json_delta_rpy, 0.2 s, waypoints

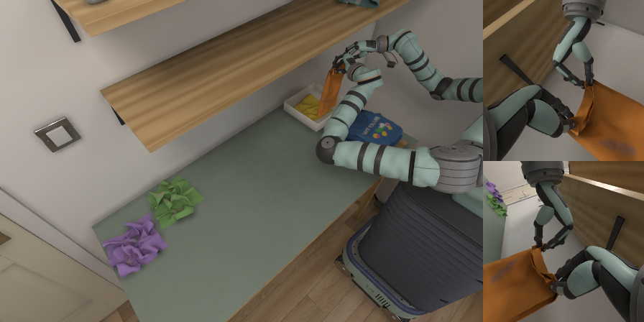R 625 -66 1077, 62 30 -73, 38 70 61, 0, tips 14 25 105, 18 37 104, 3 38 105. L 612 7 1072, 69 -9 -71, -62 43 -66, 0, tips 13 -29 104, 18 -39 104, 3 -42 104. Base. Camera 58 865 1720, 52 -34 -78, -62 -78 -7

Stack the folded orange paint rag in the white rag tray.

{"right": {"position": {"x": 4.3, "y": -0.2, "z": -7.7}, "rotation": {"roll": 0.0, "pitch": 0.1, "yaw": -0.5}, "thumb": {"thumb_x": 0.1, "thumb_y": 10.9, "thumb_z": -3.3}, "index": {"index_x": -1.9, "index_y": -5.9, "index_z": -3.3}, "middle": {"middle_x": 0.6, "middle_y": -2.7, "middle_z": -1.6}}, "left": {"position": {"x": 4.2, "y": 0.9, "z": -7.6}, "thumb": {"thumb_x": 0.7, "thumb_y": -8.4, "thumb_z": -2.7}, "index": {"index_x": -1.6, "index_y": 6.1, "index_z": -2.6}, "middle": {"middle_x": 0.1, "middle_y": 1.0, "middle_z": -0.5}}, "base": {"forward": 0.0, "left": -0.1, "turn_left": 0.0}}
